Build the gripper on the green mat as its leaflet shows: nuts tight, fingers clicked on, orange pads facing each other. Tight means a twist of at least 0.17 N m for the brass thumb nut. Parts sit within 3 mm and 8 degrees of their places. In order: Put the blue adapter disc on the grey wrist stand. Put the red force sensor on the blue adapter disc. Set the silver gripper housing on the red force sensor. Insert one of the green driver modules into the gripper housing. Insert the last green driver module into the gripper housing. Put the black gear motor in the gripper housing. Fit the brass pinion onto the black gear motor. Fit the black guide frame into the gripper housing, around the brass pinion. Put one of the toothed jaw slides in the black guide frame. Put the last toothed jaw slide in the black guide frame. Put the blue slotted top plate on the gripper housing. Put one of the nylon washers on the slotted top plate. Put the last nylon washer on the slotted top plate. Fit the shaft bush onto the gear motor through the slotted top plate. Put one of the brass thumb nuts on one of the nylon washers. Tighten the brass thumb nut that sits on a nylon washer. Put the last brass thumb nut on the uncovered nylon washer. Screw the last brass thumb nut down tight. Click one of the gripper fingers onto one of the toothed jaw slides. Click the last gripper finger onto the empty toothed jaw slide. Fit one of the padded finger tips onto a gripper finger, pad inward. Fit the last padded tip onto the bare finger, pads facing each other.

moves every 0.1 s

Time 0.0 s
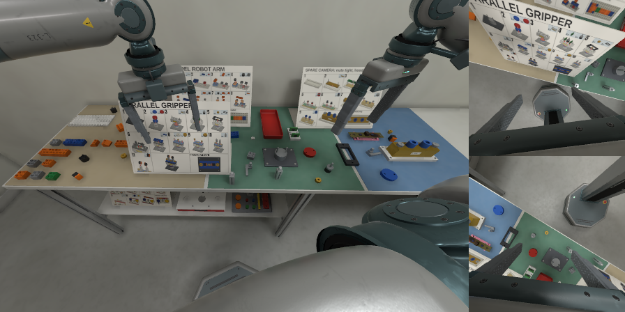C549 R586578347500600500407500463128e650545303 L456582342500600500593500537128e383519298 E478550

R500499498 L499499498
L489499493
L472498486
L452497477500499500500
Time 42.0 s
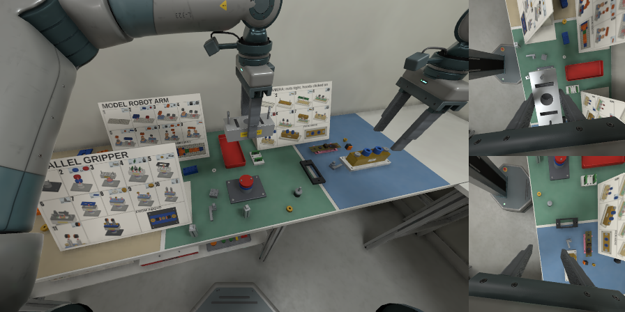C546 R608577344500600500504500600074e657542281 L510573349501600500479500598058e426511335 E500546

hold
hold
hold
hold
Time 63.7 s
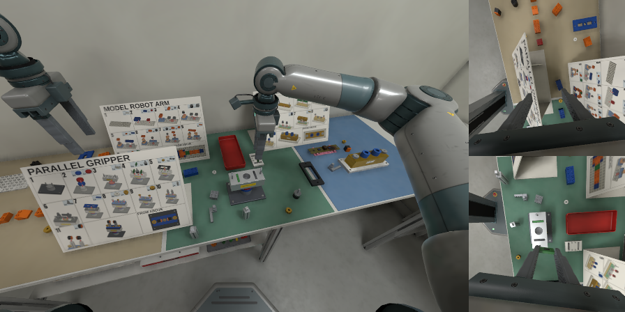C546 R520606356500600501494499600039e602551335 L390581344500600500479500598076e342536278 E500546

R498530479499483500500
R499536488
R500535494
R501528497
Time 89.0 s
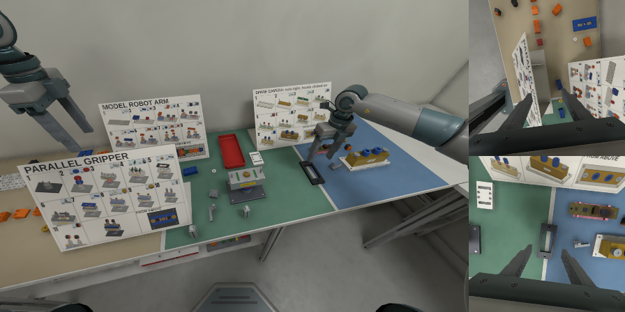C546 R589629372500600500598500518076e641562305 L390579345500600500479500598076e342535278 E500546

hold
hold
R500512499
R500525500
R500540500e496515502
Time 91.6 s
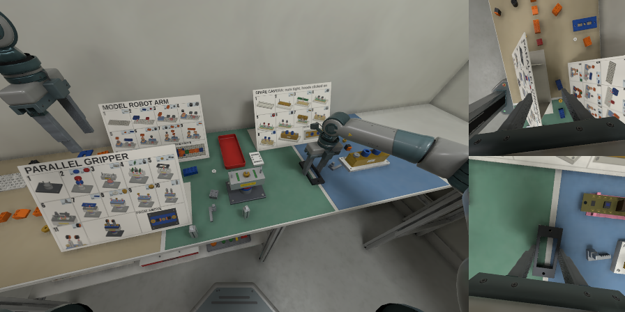C546 R588651372500600500598500518058e639572305 L390580344500600500479500598076e342536278 E500546

R499444499
R494430497500498500500
R480427492500489500500
R463431488500477500500e489469517
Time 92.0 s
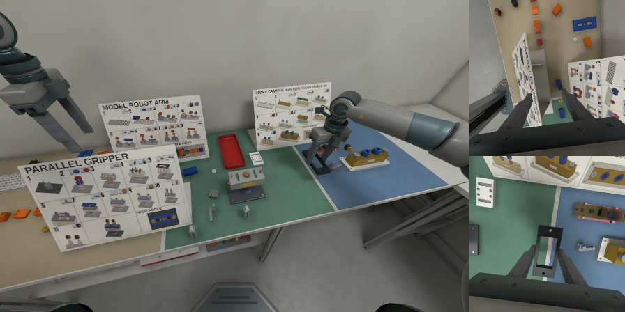C546 R586633372500600500598500520058e640564305 L390579344500600500479500598076e342536278 E500546

R444445482500466500500
R432456479499459500500
R424466476499455500500
R422470475499453500500
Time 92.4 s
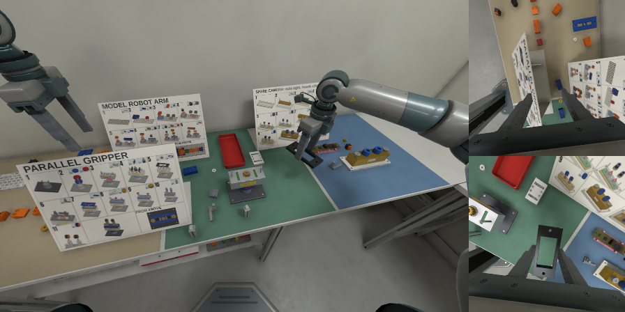C546 R564616366500600500578500563058e634556313 L390578345500600500479500598076e342535278 E500546

R420475474500452500500
R419479474500452500500
R418484473500451500500
R418489473499451500500
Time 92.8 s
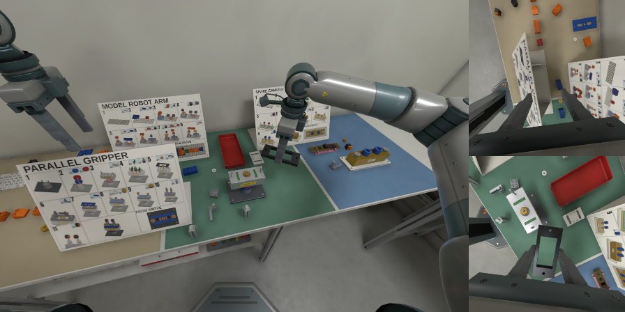C546 R538609358501600501535499594058e619553326 L390578344500600500479500598076e342535278 E500546

R422491475499453501500e439495534
R428494476499457501500e441496529
R442502481500465501500e452499521
R457512485500474501500e462508515
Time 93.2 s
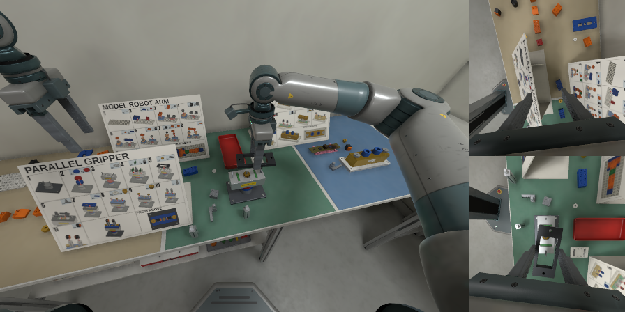C546 R516610351501600500489500599058e600553335 L390580344500600500479500598076e343536278 E500546

R475518491500484501500e478512508
R488518494
R497512497
hold
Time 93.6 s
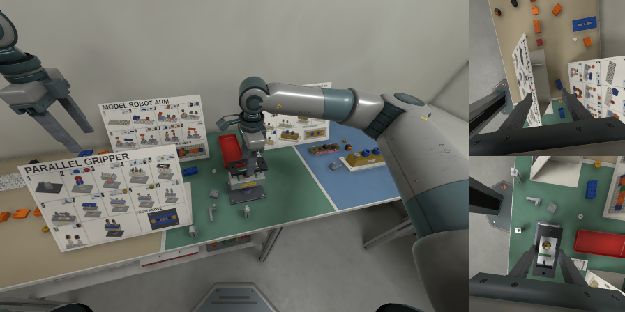C546 R511615349500600500479500598058e595556337 L391579344500600500479500598076e342535278 E500546

hold
hold
R500499499
hold
hold
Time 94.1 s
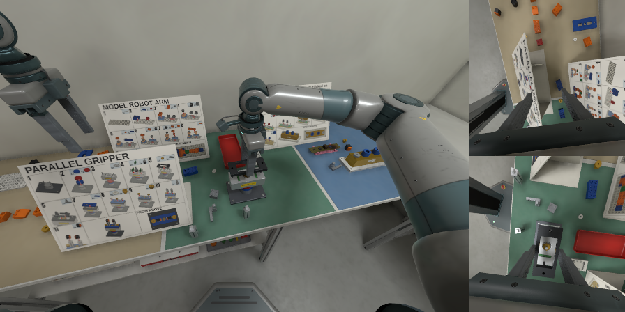C546 R511615349500600500479500598058e595556337 L390580344500600500479500598076e342536278 E500546

R501499499
hold
hold
R501499499
hold
R502499499
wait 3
R501499498
hold
hold
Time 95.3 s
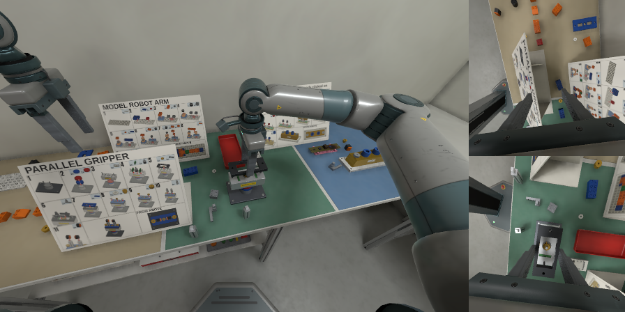C546 R511616349500600500479500598058e595557337 L390580344500600500479500598076e342536278 E500546

hold
R501499498
R500500498
R500501498
R500501498
R501502499
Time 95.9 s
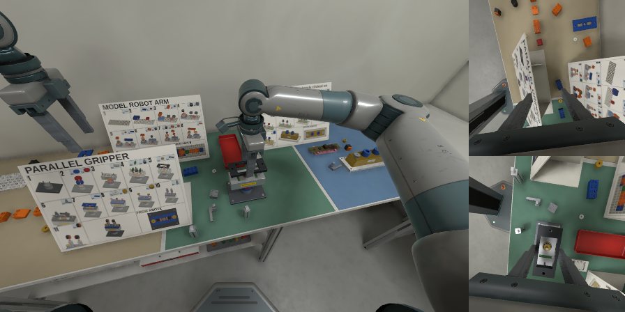C546 R511616349500600500479500598058e595557337 L390580344500600500479500598076e342536278 E500546

R501502499
R501503499
R501503499
hold
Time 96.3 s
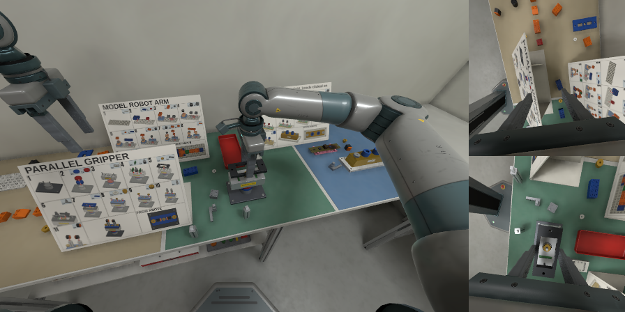C546 R511618349500600500479500598058e595558337 L390580344500600500479500598076e342536278 E500546

hold
hold
hold
R501505499
R501511499
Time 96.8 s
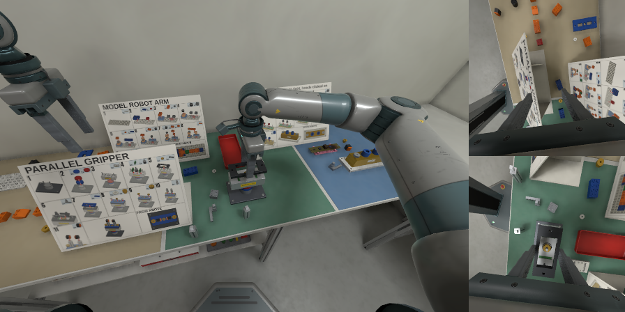C546 R511619349500600500479500598058e595558337 L390580344500600500479500598076e342536278 E500546

R501517499
R501519499
R501518498
R501522498
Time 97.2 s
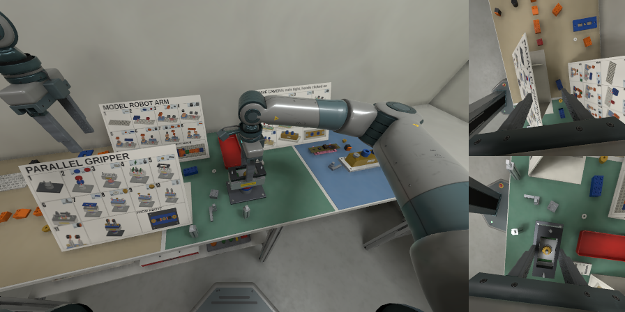C546 R511623350500600500479500598058e595561338 L390580345500600500479500598076e342536279 E500546

R501515499
R501505498
hold
hold
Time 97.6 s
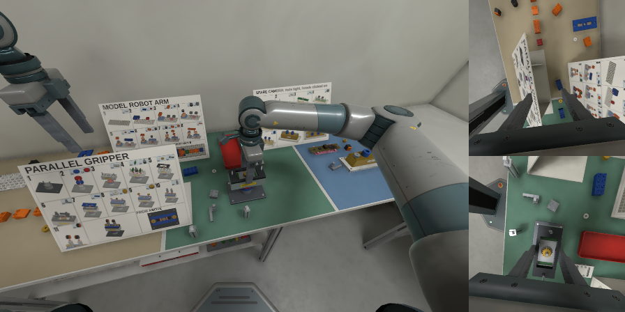C546 R511627349500600500479500598058e595563337 L390579344500600500479500598076e342536278 E500546

hold
hold
R501500498500499500518
hold
R501500499
